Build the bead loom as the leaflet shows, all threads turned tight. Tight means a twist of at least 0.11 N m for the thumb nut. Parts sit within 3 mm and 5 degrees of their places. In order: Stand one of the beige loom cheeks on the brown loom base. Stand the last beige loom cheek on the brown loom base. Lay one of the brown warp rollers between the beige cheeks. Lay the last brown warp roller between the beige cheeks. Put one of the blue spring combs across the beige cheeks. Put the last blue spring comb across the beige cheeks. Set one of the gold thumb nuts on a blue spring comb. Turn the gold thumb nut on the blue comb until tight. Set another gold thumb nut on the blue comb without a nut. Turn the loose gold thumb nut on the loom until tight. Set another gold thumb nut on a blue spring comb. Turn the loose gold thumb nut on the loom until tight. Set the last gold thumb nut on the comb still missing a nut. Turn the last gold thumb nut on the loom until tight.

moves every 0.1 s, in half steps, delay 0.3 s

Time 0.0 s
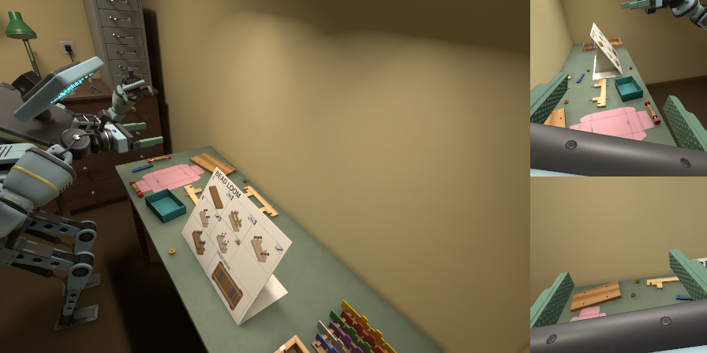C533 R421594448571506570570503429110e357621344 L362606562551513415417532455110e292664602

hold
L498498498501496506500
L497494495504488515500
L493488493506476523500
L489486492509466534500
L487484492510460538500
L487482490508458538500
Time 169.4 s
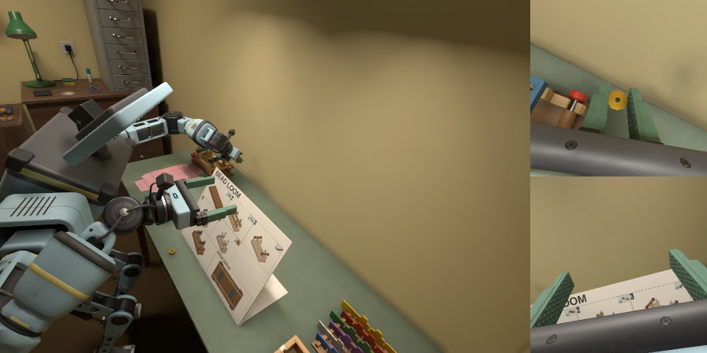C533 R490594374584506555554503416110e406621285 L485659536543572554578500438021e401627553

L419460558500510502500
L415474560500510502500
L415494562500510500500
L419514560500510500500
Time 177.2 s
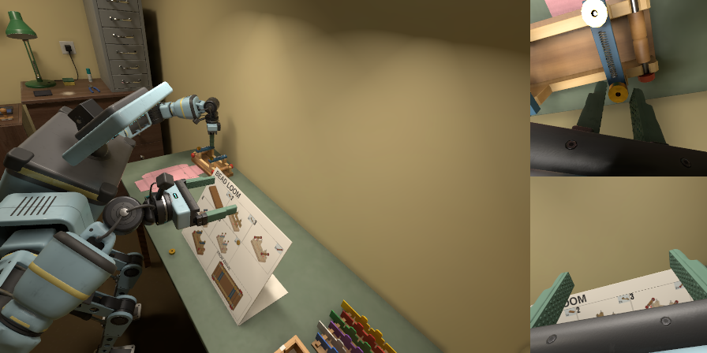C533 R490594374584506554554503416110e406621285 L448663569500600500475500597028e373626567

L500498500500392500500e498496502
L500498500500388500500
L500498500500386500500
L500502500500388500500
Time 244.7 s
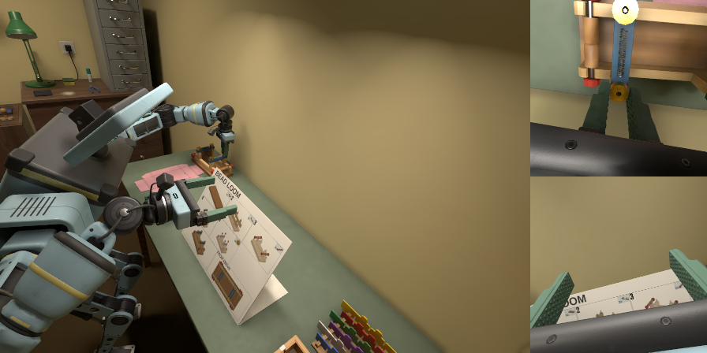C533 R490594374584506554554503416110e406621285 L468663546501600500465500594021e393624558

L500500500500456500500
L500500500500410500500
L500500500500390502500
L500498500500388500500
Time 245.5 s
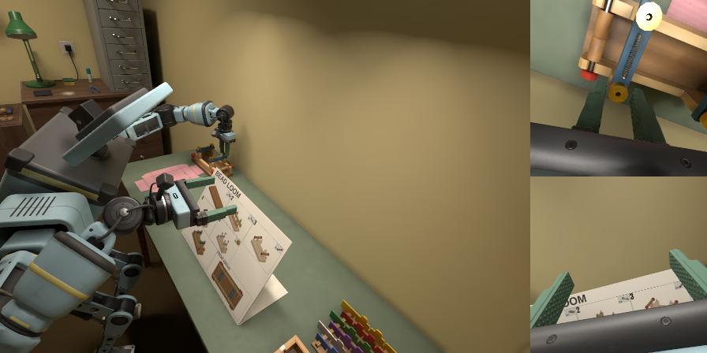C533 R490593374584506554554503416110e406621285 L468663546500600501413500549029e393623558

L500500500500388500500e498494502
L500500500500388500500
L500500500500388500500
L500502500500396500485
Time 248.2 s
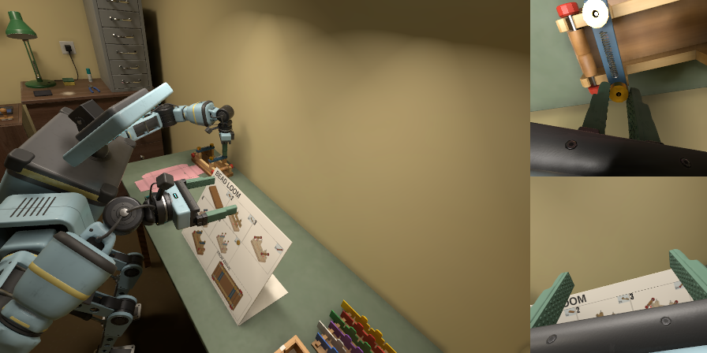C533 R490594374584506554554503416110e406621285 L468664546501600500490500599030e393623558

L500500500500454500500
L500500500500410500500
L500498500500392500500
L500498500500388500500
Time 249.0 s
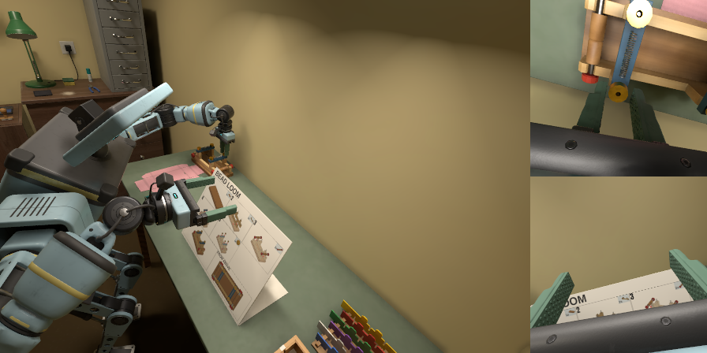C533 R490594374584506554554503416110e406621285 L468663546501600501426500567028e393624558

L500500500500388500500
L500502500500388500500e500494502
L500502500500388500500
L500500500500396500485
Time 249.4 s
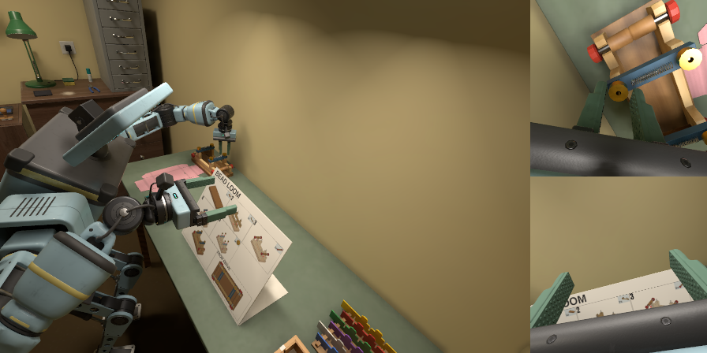C533 R490594374584506554554503416110e406621285 L468663546501600500403501477028e393623558

L500502500500434500500
hold
hold
L500500500500508498500
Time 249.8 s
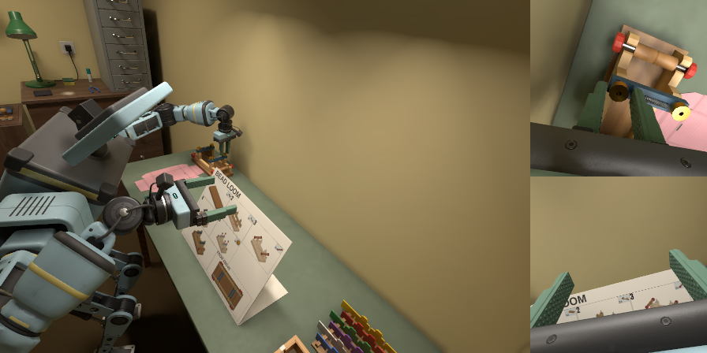C533 R490594374584506554554503416110e405621285 L468664546500600500442500418024e393623558

L500500500500548498500
L500500500500590500490
L500500500500608500500e502498500
L500500500500612500500
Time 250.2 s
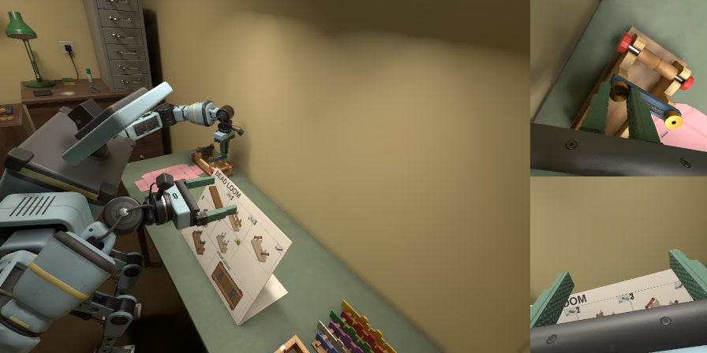C533 R490594374584506554554503416110e405621285 L468664546501600500445501417021e393623558

L500500500500612500500
L500500500502612500500
L500500500502612500500
L500500500500612500500e500496502
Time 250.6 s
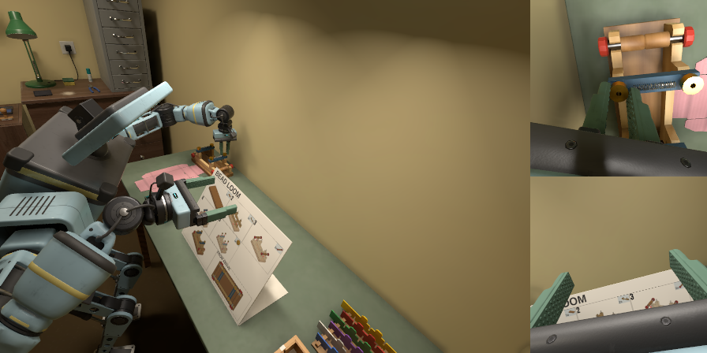C533 R490593374584506554554503416110e405621285 L468664546501600500401501483021e393623558

L498500500500612500500
L498500500500612500500
L498502500500612500500
L498500500502606500510
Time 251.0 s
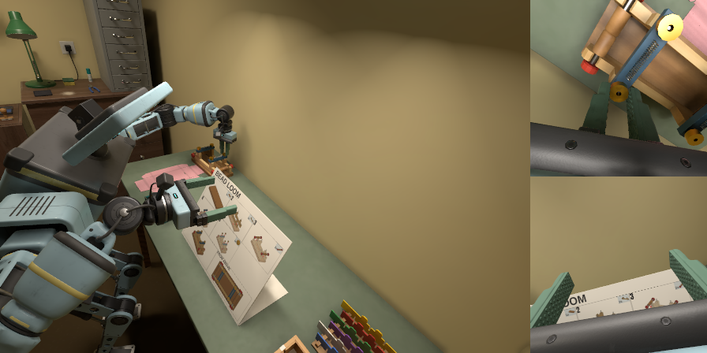C533 R490594374584507555554503416110e406622285 L468664546501600500422501563021e393623558

L498500500500566502508
L500500500500522502500
hold
L500502500500492500500
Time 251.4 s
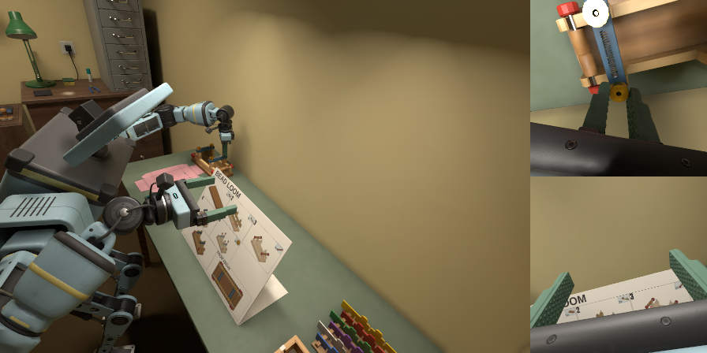C533 R490594374584506554554503416110e406621285 L468664546501600500490500599030e393624558

L500500500500452500500
L500498500500410500500e496490502
L500498500500392500500
L500498500500388500500
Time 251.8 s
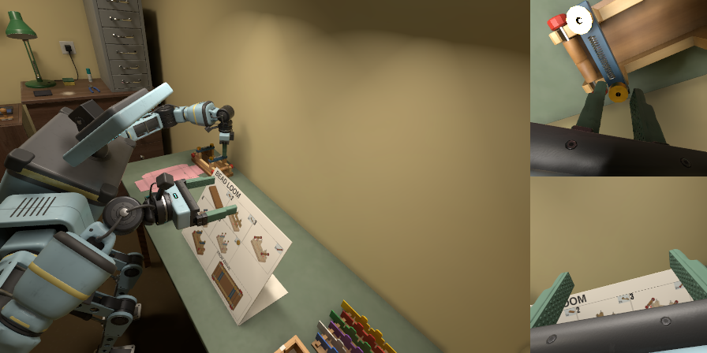C533 R490594374584506554554503416110e406621285 L468664546500600500492500600029e394624558

L500500500500388500500
L500498500500388498500
L500498500500388498500
L500500500498388500500e498496502
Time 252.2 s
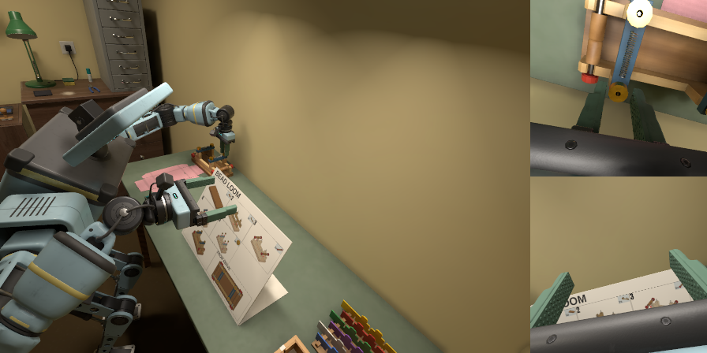C533 R490594374584506554554503416110e406621285 L468663546500600500426500567029e394623558

L500502500498388500500
L500500500500388500500
L500502500500388500500
Re500500500 L500502500500394500485e498494500
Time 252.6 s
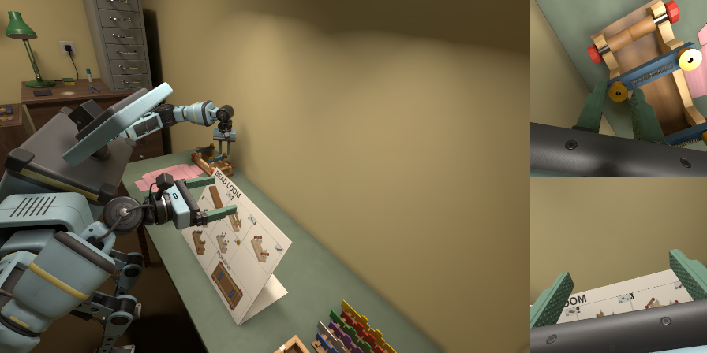C533 R490593374584506554554503416110e405621285 L468663546501600500403501477029e393623558

L500502500500434500500
L500498500500478500500
hold
hold
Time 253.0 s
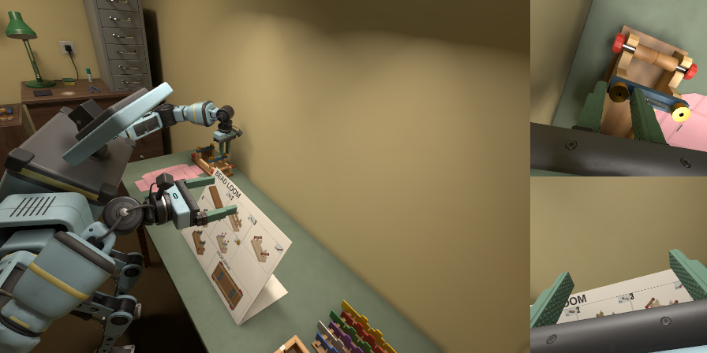C533 R490594374584506554554503416110e406621285 L468664546500600500447501415022e393622558

hold
L500500500500500500490
L500500500500508500500
L500500500500548500500
L500500500500590500500
L500500500500608500500
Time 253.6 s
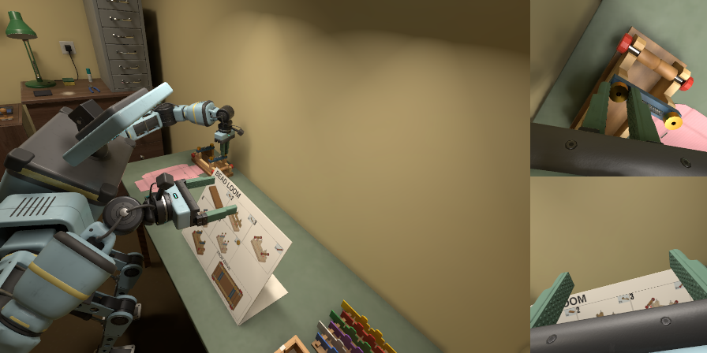C533 R490594374584506554554503416110e406621285 L468664546500600500450501413021e393622558

L500500500500612500500
L500500500500612500500
L500500500500612500500e500496502
L500500500500612500500
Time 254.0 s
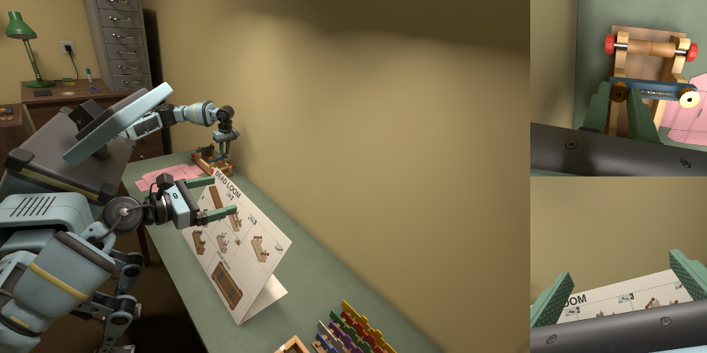C533 R490594374584506554554503416110e406621285 L468664546500600500407501463021e393623558

L498500500500612500500
L498500500500612500500
L498500500500612500500
L498500500500612500500
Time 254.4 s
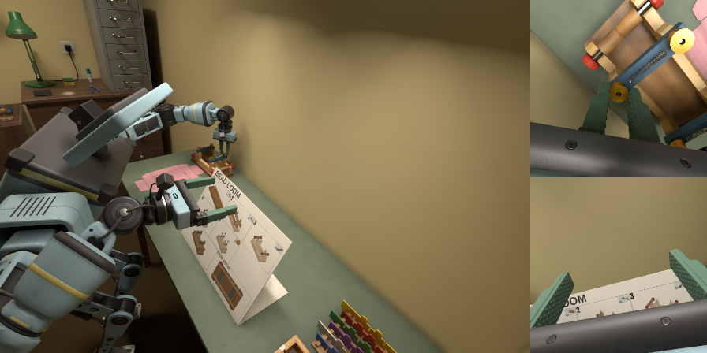C533 R490594374584506554554503416110e406621285 L468664546500600500411500545021e393623558

L498500500500606500510e498494502
L498500500500566500507
hold
hold
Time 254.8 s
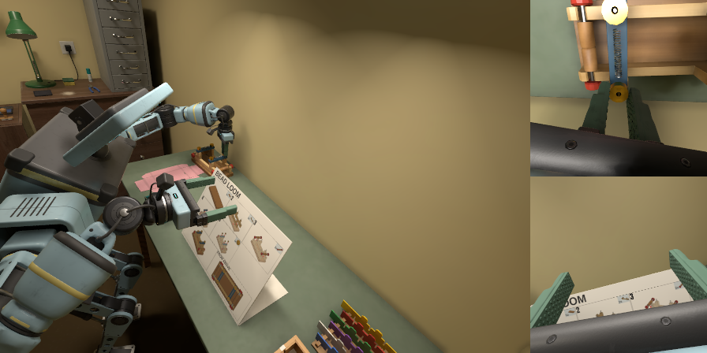C533 R490594374584506554554503416110e406621285 L468664546501600500475500597021e393624558

L500500500500492500500
L500500500500452500500
L500498500500410500500
L500498500500392500500
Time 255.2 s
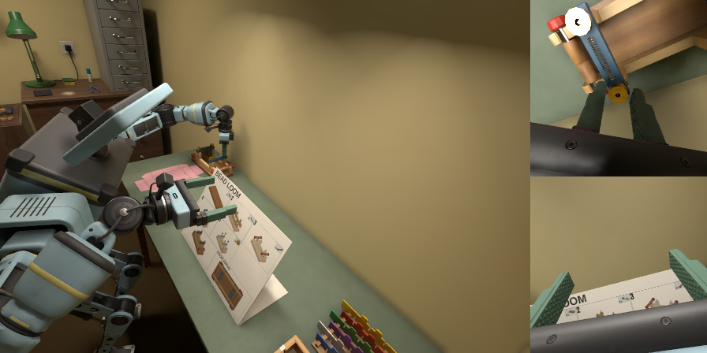C533 R490594374584506554554503416110e406621285 L468664546501600500493500600028e393623558

L500498500500388500500
L500500500500388500500
L500500500500388500500e500494502
L500500500498388500500
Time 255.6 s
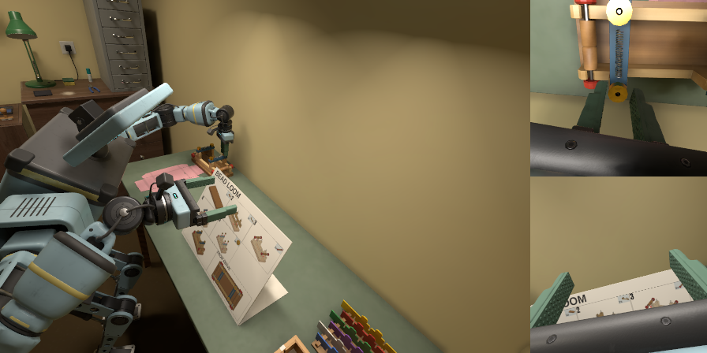C533 R490594374584506554554503416110e406621285 L468663546501600500433500574028e393624558

L500498500498388500500
L500502500500388500500
L502502500500388500500
L500502500500386500500e498494502
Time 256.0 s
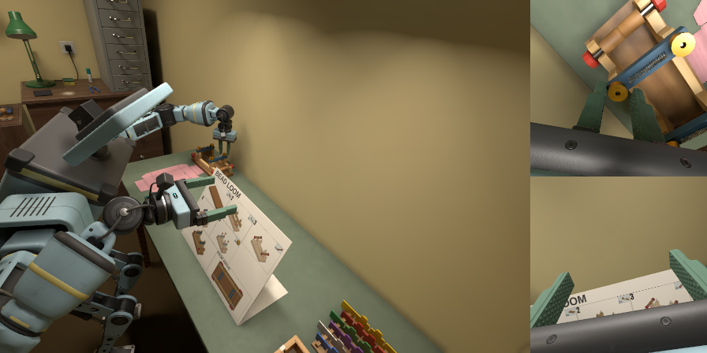C533 R490593374584506554554503416110e406621285 L468663546500600500400500498028e393623558

L500500500500394500485
L500500500500436500500
L500502500500478500500
hold
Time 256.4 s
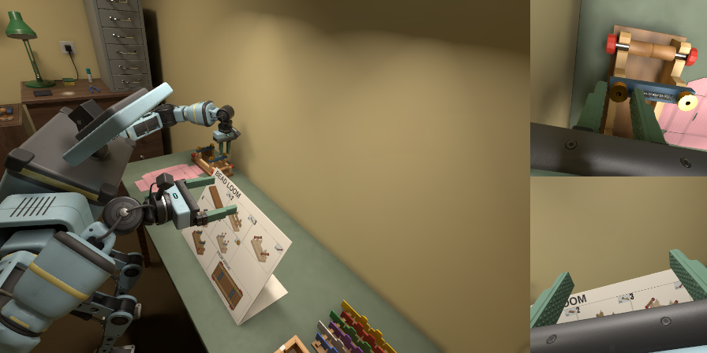C533 R490593374584506554554503416110e405621285 L468664546500600500435500424028e393622558

hold
hold
L500502500500548500490
L500502500500596500500
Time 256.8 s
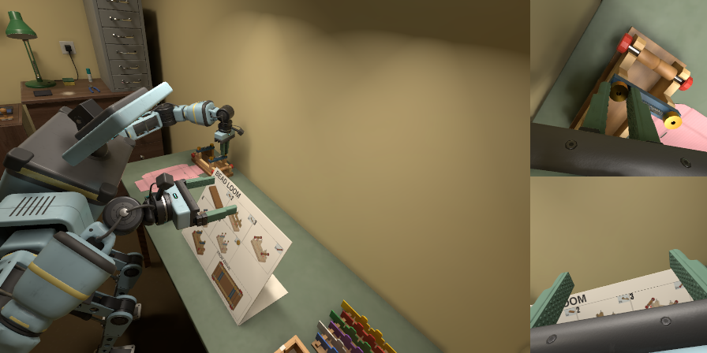C533 R490594374584506554554503416110e405621285 L468663546500600500451500413021e393623558

L500502500500610500500
L500502500500612500500e500500502
L500502500500614500500
L500502500500614500500
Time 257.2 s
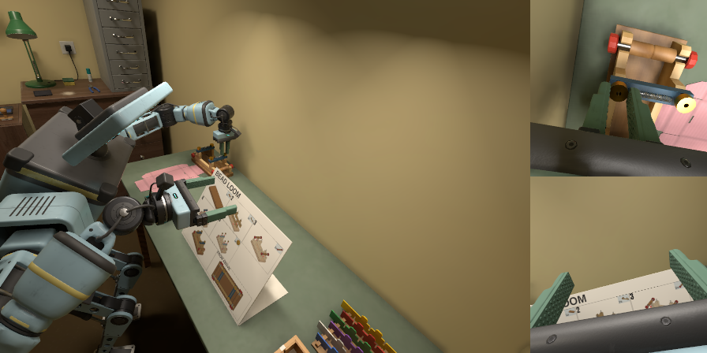C533 R490594374584506554554503416110e405621285 L468663546500600500412500452021e393623558

L500502500500612500500
L498502500500612500500e498498502
L498502500500612500500
L498502500500612500500
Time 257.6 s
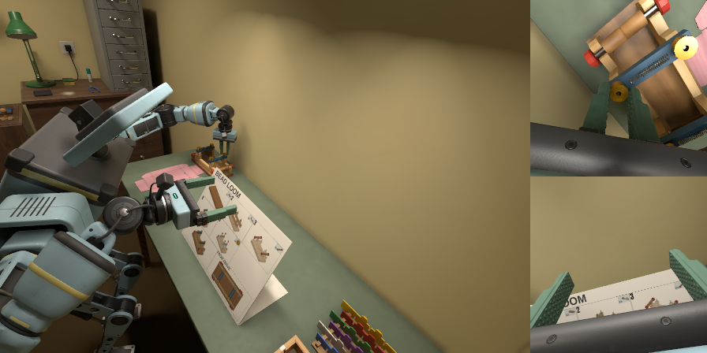C533 R490594374584506554554503416110e406621285 L468663546500600500407500536021e394624558

L498502500500612500500
L498502500500604500500
L498502500500566500500
hold
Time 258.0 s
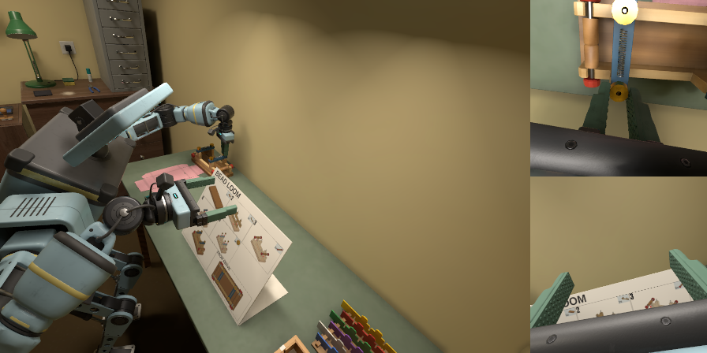C533 R490594374584506554554503416110e406621285 L468663546501600500465500594021e394624558

hold
hold
L498502500500500500510
L498502500500500500508
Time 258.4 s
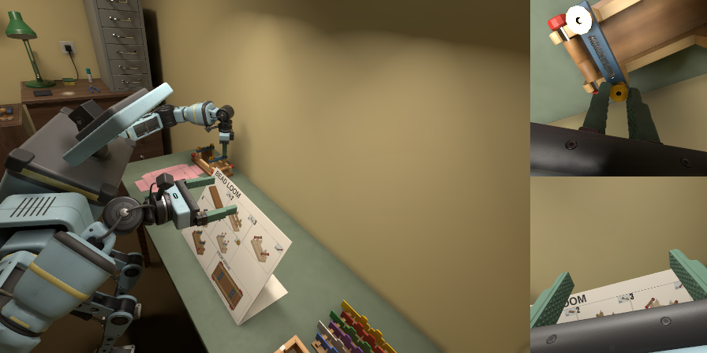C533 R490594374584506554554503416110e406621285 L468663546501600500494500600021e394624558

hold
hold
L500500500500474500500e502492500
L500500500500428500500
L500498500500398500500
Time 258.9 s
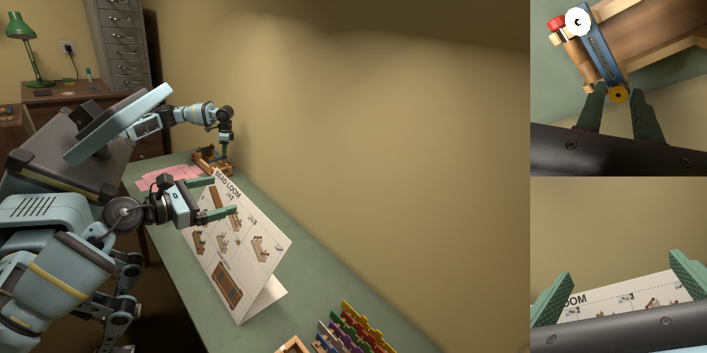C533 R490594374584506554554503416110e406621285 L468664546501600500494500600029e393625558

L500498500500390500500
L500498500498388500500
L500498500498388500500e500494500
L500500502500388500500
